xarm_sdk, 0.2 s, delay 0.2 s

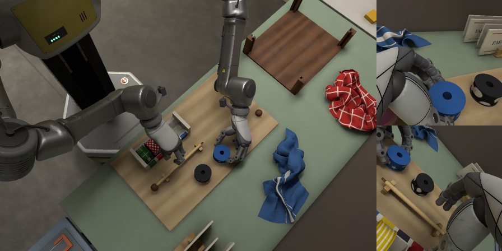R 603 -16 115, -1 -17 -99, 100 7 -2, 77, tips 11 4 134, 25 98 136, 7 97 135, -11 43 71. L 730 134 37, -6 -68 -73, -100 10 0, 53, tips 13 -14 134, 26 -84 135, 7 -82 136, -11 -46 61. Base. Camera 849 -164 1093, -25 24 -94, 69 72 0
right.set_servo_cartesian([603.1, -16.0, 115.2, -178.9, 9.8, 94.0])
right.set_gripper_position(632)
right.move_thumb(11.0, 4.1, 134.0)
right.move_index(25.4, 97.6, 135.7)
right.move_middle(7.4, 97.3, 135.1)
right.move_ring(-10.8, 43.5, 71.2)
left.set_servo_cartesian([730.1, 133.7, 36.9, -179.9, -42.7, -95.6])
left.set_gripper_position(436)
left.move_thumb(12.5, -13.7, 134.0)
left.move_index(25.6, -83.8, 135.2)
left.move_middle(7.0, -82.3, 135.6)
left.move_ring(-10.7, -46.2, 60.6)
base.move(0.0, 0.0, 0.0)

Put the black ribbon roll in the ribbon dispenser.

right.set_servo_cartesian([649.9, -2.9, 109.8, -178.0, -8.8, 96.8])
right.move_thumb(10.4, 3.9, 134.0)
right.move_index(25.4, 97.8, 135.6)
right.move_middle(7.3, 97.4, 135.1)
right.move_ring(-10.8, 43.5, 71.3)
left.set_servo_cartesian([714.6, 127.6, 75.5, -180.4, -31.2, -94.3])
left.set_gripper_position(316)
left.move_thumb(13.6, -29.7, 132.7)
left.move_index(24.9, -75.4, 134.1)
left.move_middle(6.6, -75.0, 133.1)
left.move_ring(-10.7, -45.8, 60.5)
